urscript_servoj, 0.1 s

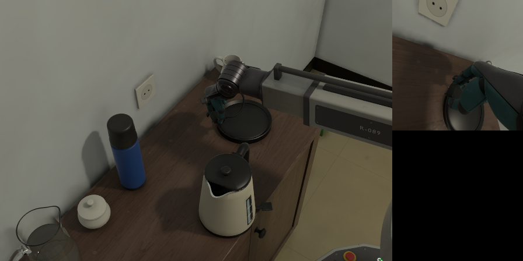R joints -2 81 96 -18 -58 39, 695 -5 901, -13 7 -99, 85 -50 -15, 31, tips 14 21 122, 24 67 123, 7 68 124, -8 29 64, -17 31 56. Torso joints 703. Camera 137 808 1959, 41 -52 -75, -81 -58 -4
servoj([-0.0392, 1.4183, 0.096, -0.3098, -1.0128, 0.6801])
rq_move(169)
set_thumb([0.014, 0.021, 0.122])
set_index([0.024, 0.067, 0.123])
set_middle([0.007, 0.068, 0.124])
set_ring([-0.008, 0.029, 0.064])
set_little([-0.017, 0.031, 0.056])
set_torso([0.703])

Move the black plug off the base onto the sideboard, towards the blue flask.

servoj([-0.0908, 1.4192, 0.122, -0.3983, -1.0897, 0.9124])
rq_move(210)
set_thumb([0.018, 0.052, 0.112])
set_index([0.022, 0.051, 0.119])
set_middle([0.005, 0.052, 0.117])
set_ring([-0.009, 0.029, 0.062])
set_little([-0.017, 0.031, 0.058])
